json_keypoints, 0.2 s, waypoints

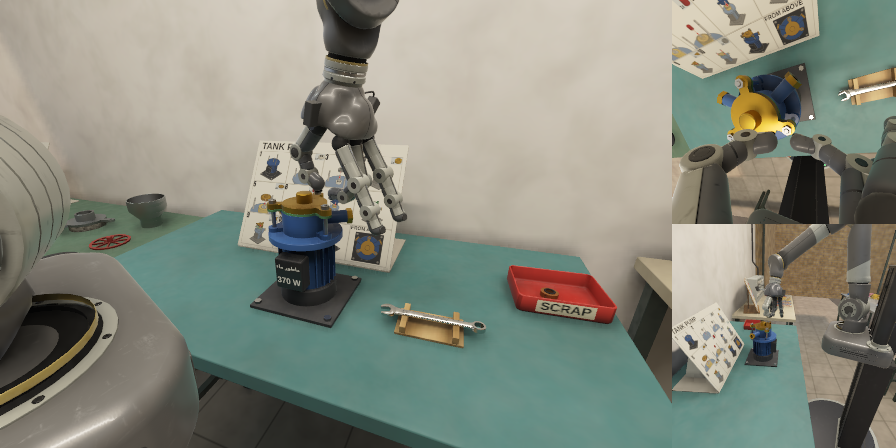R 465 97 224, 1 26 -97, 7 -96 -26, 14, tips 0 -20 157, 30 125 157, 0 17 160, -30 125 157. Camera 104 -285 371, 66 66 -36, 70 -71 -2
{"arm": {"points": [463.9, 66.3, 339.9, 464.2, 114.0, 228.5, 466.7, 80.9, 219.6], "thumb": [0.0, -20.2, 157.4], "index": [30.3, 124.7, 156.8], "middle": [0.0, 17.5, 159.6], "ring": [-30.3, 124.7, 156.9]}}

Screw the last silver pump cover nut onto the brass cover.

{"arm": {"points": [463.9, 66.4, 337.0, 463.9, 113.7, 225.4, 467.0, 81.1, 216.7], "thumb": [0.0, -20.3, 157.5], "index": [30.3, 124.5, 157.0], "middle": [0.0, 17.2, 159.4], "ring": [-30.3, 124.1, 157.2]}}
